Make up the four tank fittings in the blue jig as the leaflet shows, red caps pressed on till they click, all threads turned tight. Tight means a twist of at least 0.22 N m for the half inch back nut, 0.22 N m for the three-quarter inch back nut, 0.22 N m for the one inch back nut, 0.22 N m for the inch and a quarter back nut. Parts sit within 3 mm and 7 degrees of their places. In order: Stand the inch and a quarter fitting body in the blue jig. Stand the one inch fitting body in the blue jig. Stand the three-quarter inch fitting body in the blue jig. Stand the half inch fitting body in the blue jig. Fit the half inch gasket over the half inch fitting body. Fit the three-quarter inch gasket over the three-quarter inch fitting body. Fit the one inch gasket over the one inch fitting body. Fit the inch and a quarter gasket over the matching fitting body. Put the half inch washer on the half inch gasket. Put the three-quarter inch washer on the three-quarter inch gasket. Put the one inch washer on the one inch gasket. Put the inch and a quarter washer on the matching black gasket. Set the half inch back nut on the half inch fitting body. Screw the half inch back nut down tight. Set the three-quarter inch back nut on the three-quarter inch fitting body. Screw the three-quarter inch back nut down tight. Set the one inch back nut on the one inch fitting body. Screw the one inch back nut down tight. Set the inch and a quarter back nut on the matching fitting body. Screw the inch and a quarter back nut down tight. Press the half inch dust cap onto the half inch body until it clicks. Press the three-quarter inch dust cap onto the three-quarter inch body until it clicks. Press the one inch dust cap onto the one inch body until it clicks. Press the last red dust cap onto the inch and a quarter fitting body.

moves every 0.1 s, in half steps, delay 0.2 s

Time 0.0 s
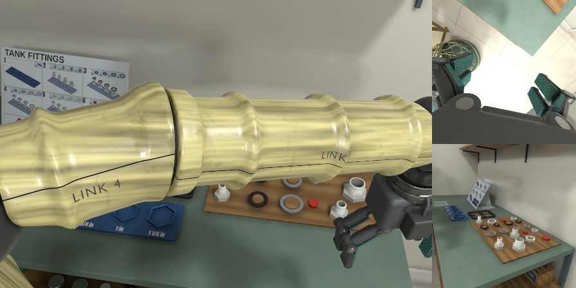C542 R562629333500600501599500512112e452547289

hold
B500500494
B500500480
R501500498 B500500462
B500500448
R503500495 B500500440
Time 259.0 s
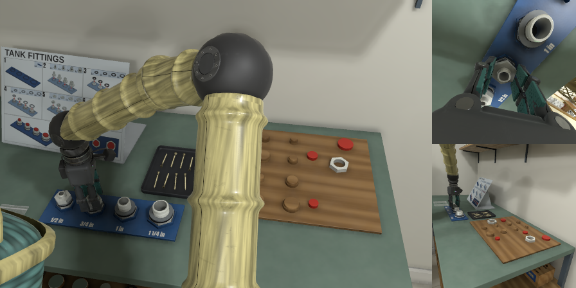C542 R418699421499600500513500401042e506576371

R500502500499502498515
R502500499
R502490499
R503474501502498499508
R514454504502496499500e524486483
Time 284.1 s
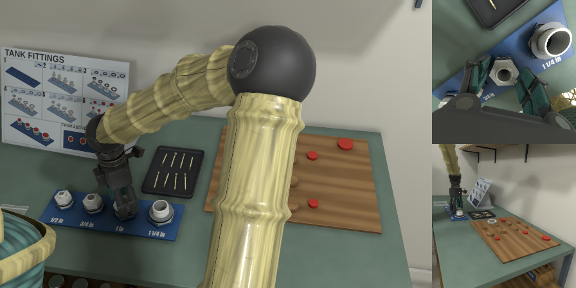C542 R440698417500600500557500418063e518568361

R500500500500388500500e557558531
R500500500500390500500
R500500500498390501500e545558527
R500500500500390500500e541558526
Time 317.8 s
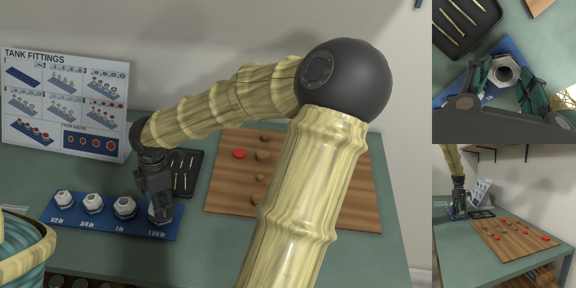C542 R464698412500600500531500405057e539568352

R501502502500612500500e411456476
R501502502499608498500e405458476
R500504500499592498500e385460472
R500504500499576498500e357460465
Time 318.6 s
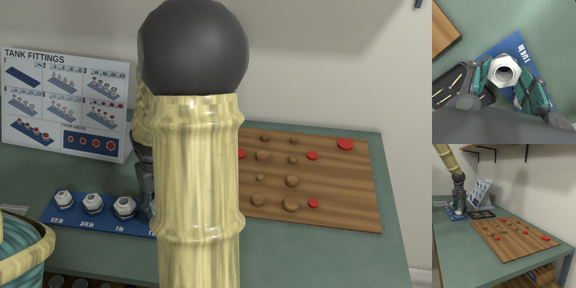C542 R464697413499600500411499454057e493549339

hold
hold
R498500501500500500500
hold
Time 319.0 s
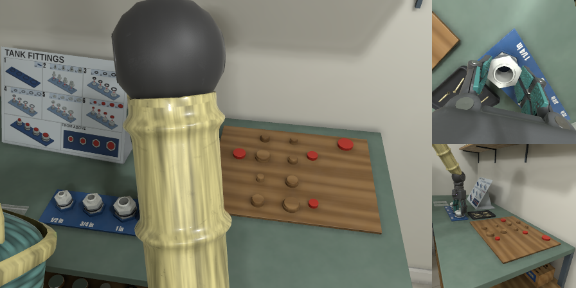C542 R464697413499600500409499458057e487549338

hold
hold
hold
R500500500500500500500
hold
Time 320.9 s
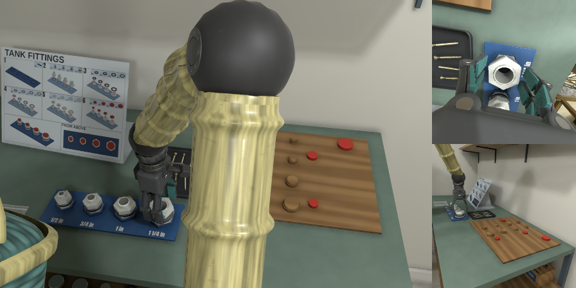C542 R464698413500600500477500403073e506552343

R502500499500390500500
R498500501500390500500e589550526
R497498499500390500500
R500500500500390500500e577556526
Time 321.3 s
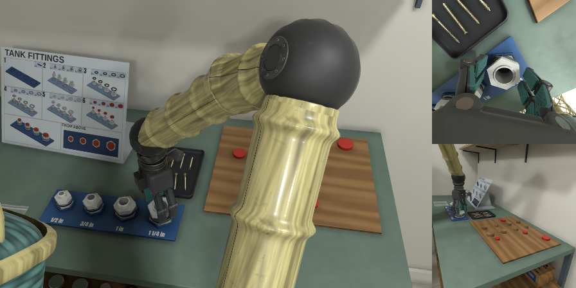C542 R464698413500600500557500418073e527560348

R500500500500390500500
R500500500500388500500e565558524
R497498499500388500500
R498500501500390500500e554558522
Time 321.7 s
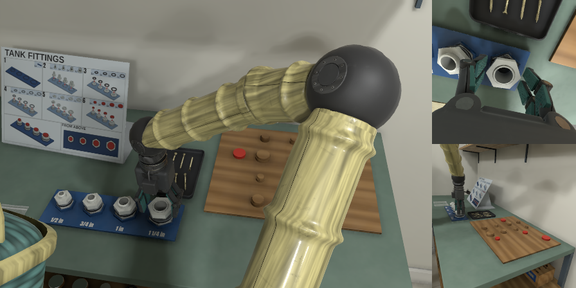C542 R464698413500600500599500488073e543572354

R498500501500390500500
R500500500500390500500e543556519
R500500500500390500500
R500500500500392500500e533550516
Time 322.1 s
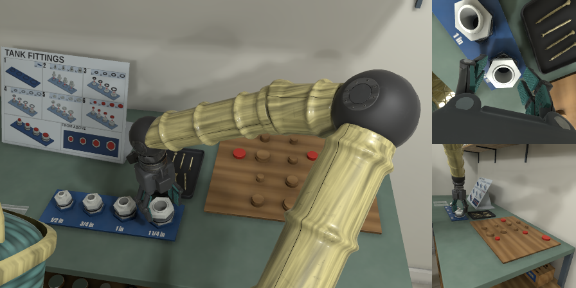C542 R464698413500600500576500565073e555584358

R498500501500392500500
R500500500500394500500e526546514
R499500498500394500500
R499500498500394500500e521542512
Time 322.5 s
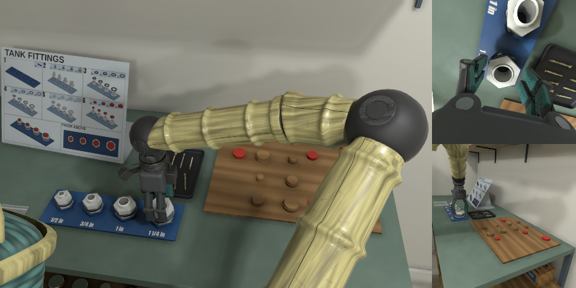C542 R464698413500600500504500600073e562594362

R498500501502394499500
R498500501502394499500e518540511
R499500498500394500500
R500500500500396500500e516538509
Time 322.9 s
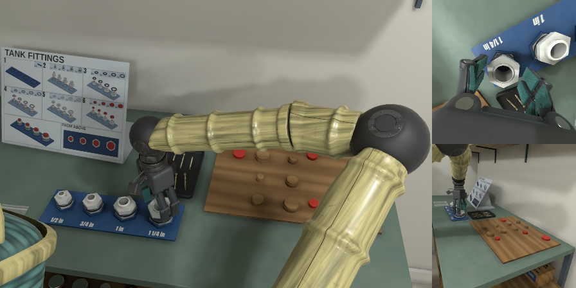C542 R464698413500600500431500573073e567603364

R500500500500396500500
R500500500499394498500e512536511
R498500501500394500480
R498500501500422500500
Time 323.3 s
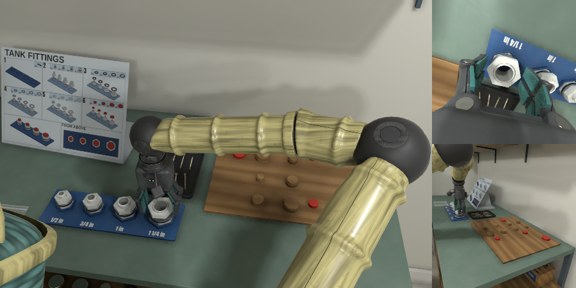C542 R464698413500600500400500502073e571611366

R500500500500464500500
hold
hold
hold
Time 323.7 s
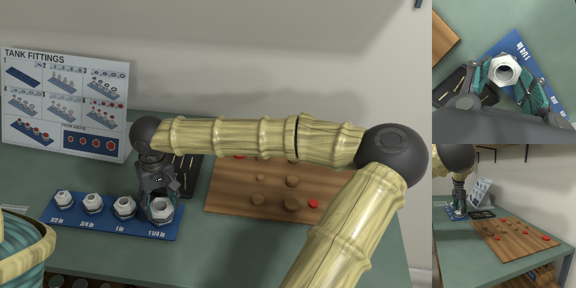C542 R464698413500600500410500457057e572615367

R502500499500544500500e497492497
R501500497500586500500e494480494
R501500497500602500500
R499500498500606500500e487468494
R499500498500608500500
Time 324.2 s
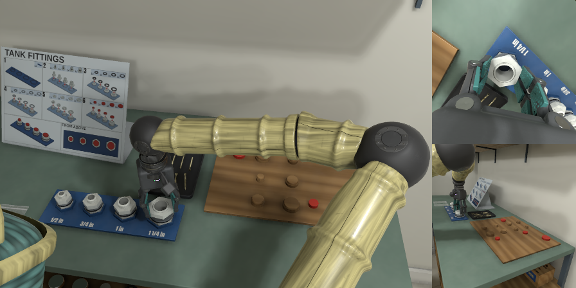C542 R464698413500600500401500487057e572613366

R499502498498606501500e483466493
R497500499498606501500e483468493
R497500499500608500500e483470493
R498500501500608500500
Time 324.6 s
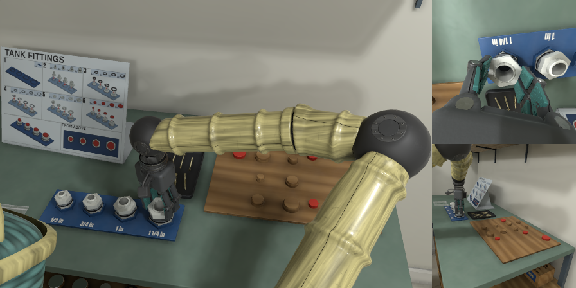C542 R464698413500600500422500562057e569605364

R498500501501606502500e479460488
R496500501503606501500e476458487
R496502501502608499500
R496502501500608500500e470456487
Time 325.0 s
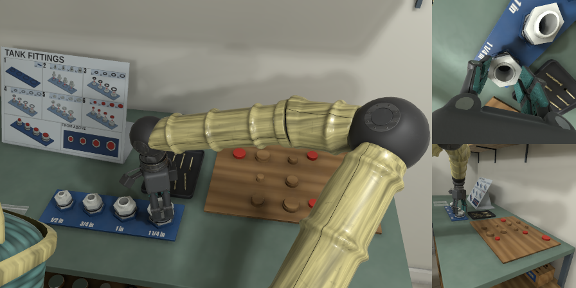C542 R464698412500600499491501600057e564598362

R497502503502608499500e470458487
R497502503502610499500
R497502503502612499500e459446485
R499502504502612499500
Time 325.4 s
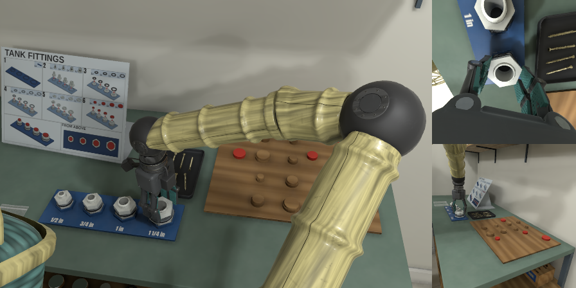C542 R464698412500600499566500575057e558588360

R499502504502614499500e447444480
R499504504502616499500
R499504504502616499500e431442477
R501504504501618497500
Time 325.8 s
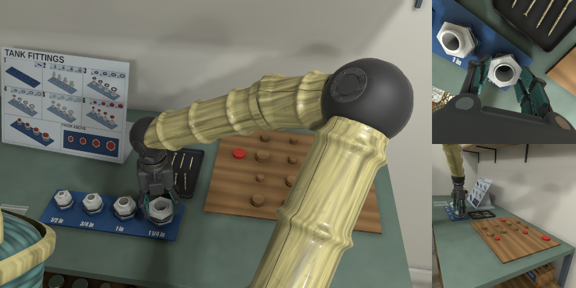C542 R464698412500600499600500501057e549577356

R501504504499618498500e416442476
R503504503499618498500e413448475
R503504503501618497500e404450474
R504506501501618496500
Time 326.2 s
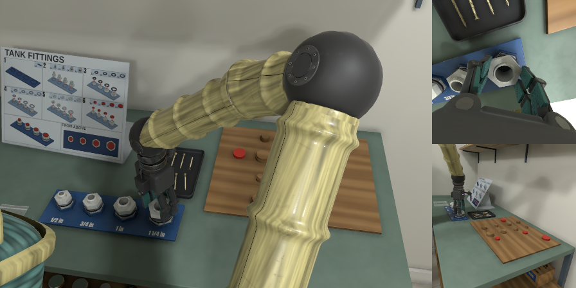C542 R464698412499600499564500423058e533564350

R504506501499618496500e392456474
R504506501499618496500e394466475
R504506499499618496500
R504506499499618496500e388476475
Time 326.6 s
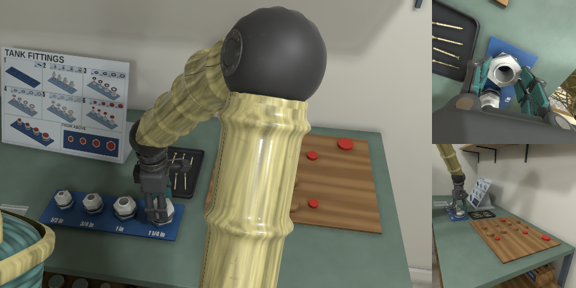C542 R463698413499600500481500402058e513554345

R503506497499592496500
R503506497499544498500
hold
R503506497499500498500
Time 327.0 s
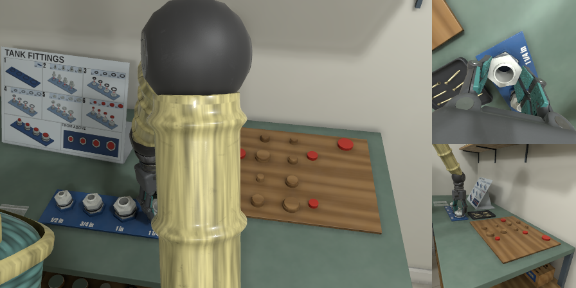C542 R464698413499600500416500446057e493549339

hold
R500500500500500500500
hold
hold
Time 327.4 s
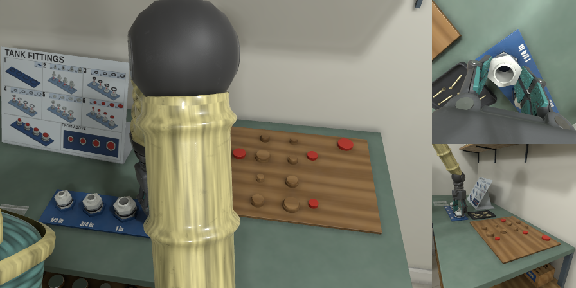C542 R464698413499600501413500451057e491549339

hold
R500500500500500500500
hold
hold
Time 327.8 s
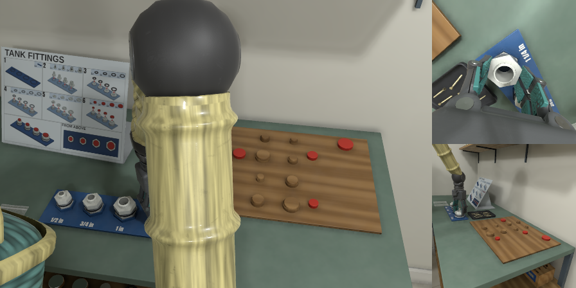C542 R464698413499600501413499451057e491549339

hold
R500500500500500500515
hold
hold
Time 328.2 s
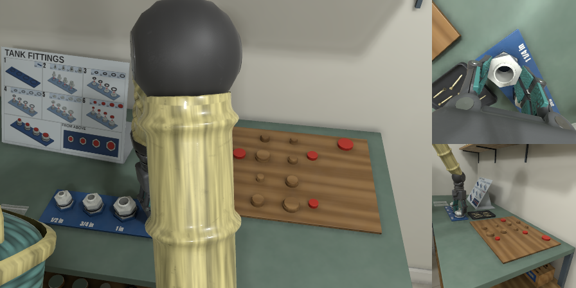C542 R464698413499600501413499451057e492549339

hold
R499500498499488498500
R499502498499446496500
R501504497499408498500e573516521
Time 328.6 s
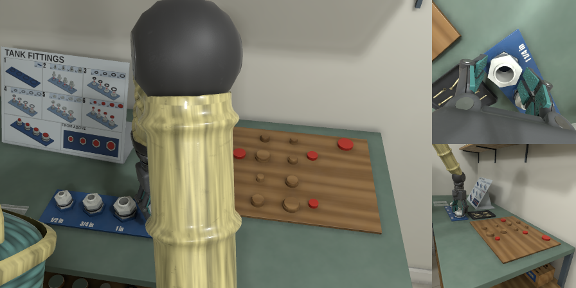C542 R464698413498600501413499451073e492549339

R504504499500392500500
R502502499501388502500e602528526
R497498499500388500500e603534528
R498500501500390500500
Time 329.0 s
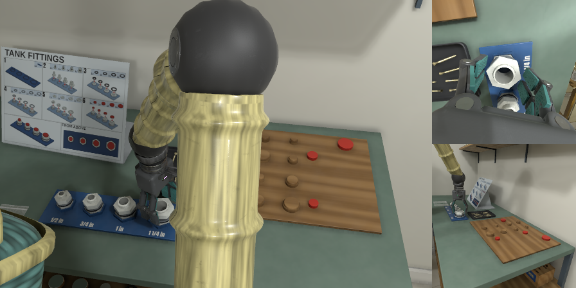C542 R464699413500600500454500411073e504552342

R500500500500390500500e592544527
R500500500500390500500
R500500500498390501500e586552528
R498500501498390501500
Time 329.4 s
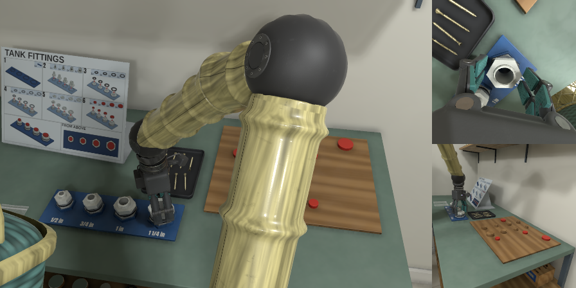C542 R464699412500600500536500407073e525560348

R500500500500390500500e574556525
R500498500500390500500
R500500500500388500500e563558523
R498500501500388500500
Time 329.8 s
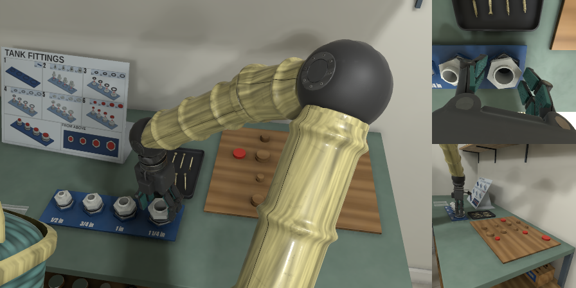C542 R464699413500600500593500464073e542571354

R500500500500390500500e549556519
R499500498500390500500
R499500498500390500500e540554518
R498500501500390500500
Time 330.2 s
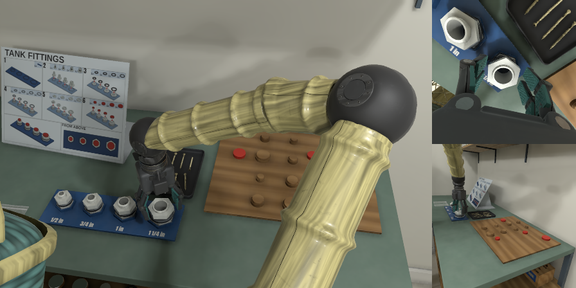C542 R464698413500600500589500545073e554583358

R500500500500392500500e532550514
R500500500500392500500
R500500500500394500500e524544513
R498500501500394500500
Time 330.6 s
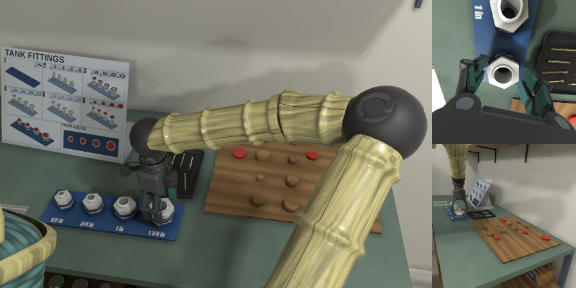C542 R464698413500600500527500596073e562594361

R498500501500394500500e518538511
R500500500500394500500e518542511
R499500498500394500500
R500500500500394500500e516536509
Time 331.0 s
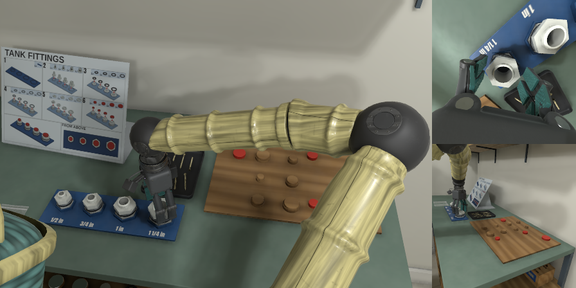C542 R464698413500600500450500587073e567603364

R498500501502394499500
R500502500502396499500e513534508
R499500498500394500500
R500498500499394498500e511536509
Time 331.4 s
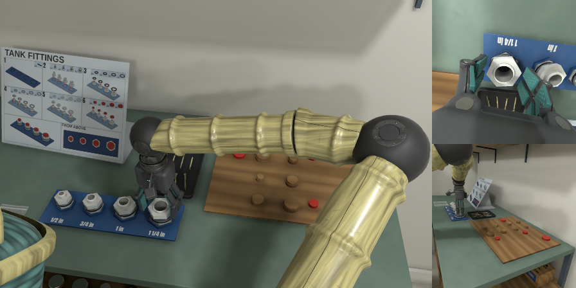C542 R464698413500600500403500525073e570610366

R500500500499418498480
R498500501500460500500
hold
R500500500
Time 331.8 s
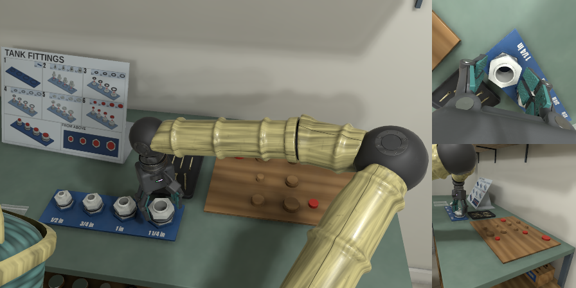C542 R464699413500600500411500454071e573617367

hold
hold
hold
hold
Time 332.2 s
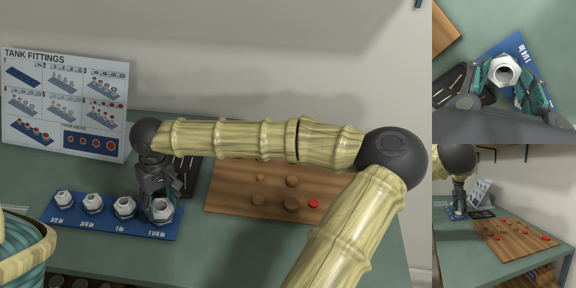C542 R464699412500600500413500450057e573617367

R500500500500544500500
R500498500500586500500e492474494
R500500500500602500500
R500500500500604500500e489470493
R500500500500606500500
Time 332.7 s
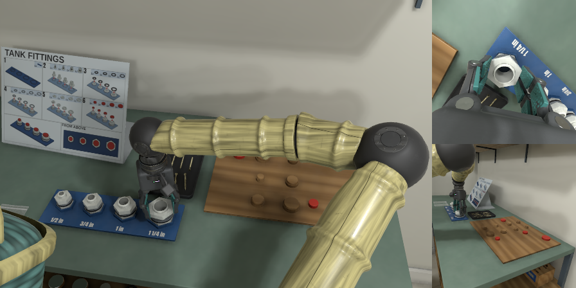C542 R464699412500600500401500489057e572614367

R500500500500608500500e487468492
R498500501500608500500
R498500501500606500500e484466491
R498500501502606499500e484466491
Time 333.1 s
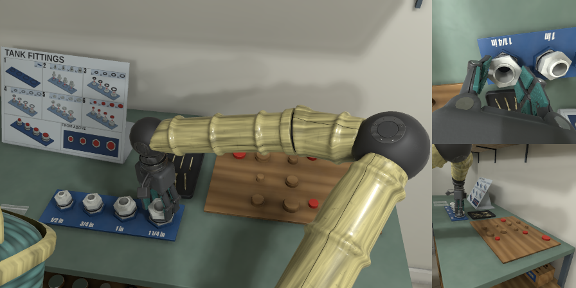C542 R464699412500600500423500564057e569607365

R498500501502608499500
R499500503501608502500e479460488
R499500503503606501500e479462488
R499500503502606499500
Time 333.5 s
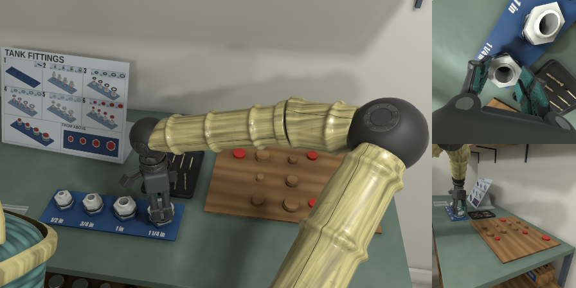C542 R464699412500600499492501600057e565599363

R499500503502608499500e470456487
R497500503502608499500
R499502503502608499500e463452485
R499502503502610499500
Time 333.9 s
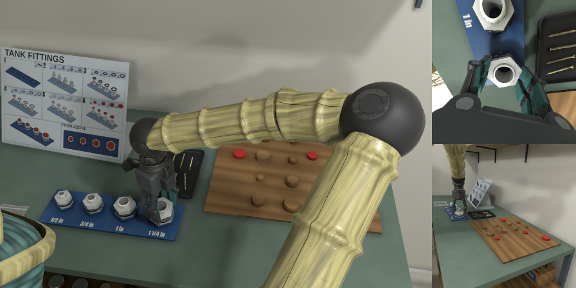C542 R464699412500600499566500575057e559590360

R499502503502612499500e454446482
R499502503502612499500
R499502503500612500500e440444480
R501502502499616498500e433444479
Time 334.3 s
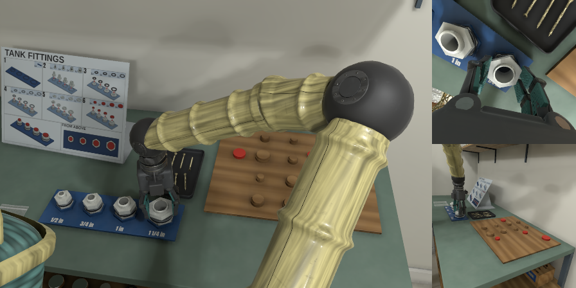C542 R464699412500600500600500501057e551579357

R501502502501618497500e424442477
R501504502501618497500
R501504502499618498500e408444472
R503504501499618498500e406450473
